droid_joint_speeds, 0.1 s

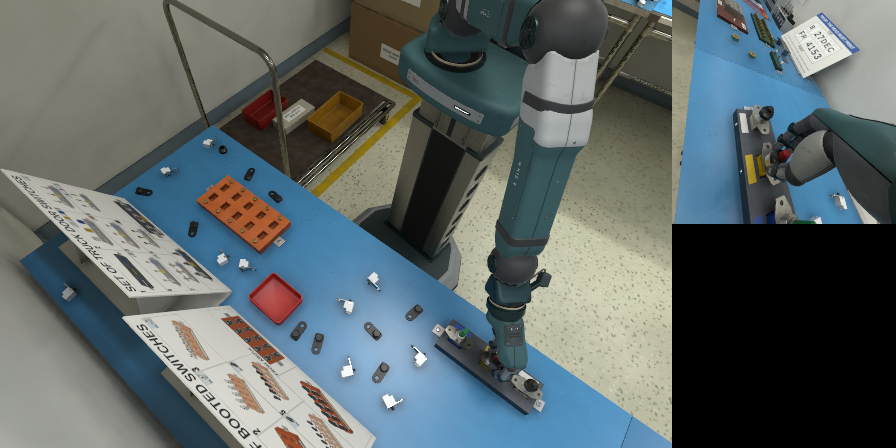R joints -51 60 95 -12 0, 435 480 64, 0 0 -100, 63 77 0, 16, tips 15 30 125, 25 62 126, 6 61 126. Torso joints 856. Base. Camera 812 384 870, -38 -37 -85, -72 69 2

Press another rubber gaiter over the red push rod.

[0.00, -0.07, 0.05, 0.02, 0.00, 0.99, 0.000, 0.000, 0.000, -0.008, -0.013, -0.006, 0.000, 0.000, 0.000, 0.001, 0.000, 0.000, 0.00]
